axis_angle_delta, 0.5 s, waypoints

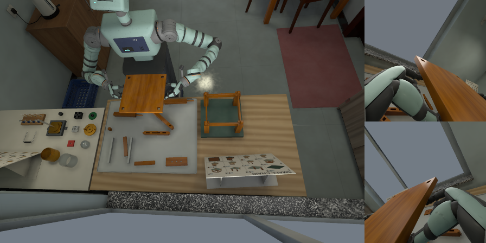R 388 -28 1084, 0 98 -21, 100 0 0, 56, tips 12 -10 103, 13 80 106, 5 37 62. L 388 209 1084, 1 -98 -20, -100 0 -1, 57, tips 14 5 103, 14 -91 103, 5 -37 63. Base. Camera 947 444 2007, -37 -12 -92, -3 99 -12

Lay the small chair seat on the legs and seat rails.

right position: 0.0 0.0 0.7; gripper: 5.7; thumb: 0.1 0.0 0.0; index: 0.1 0.1 0.0; middle: 0.0 0.0 0.0
left position: 0.0 0.0 0.7; rotation: 0.07 1.00 -0.04 0.5; gripper: 5.7; thumb: 0.1 0.0 0.0; index: 0.0 -0.4 -0.2; middle: 0.0 0.0 0.0
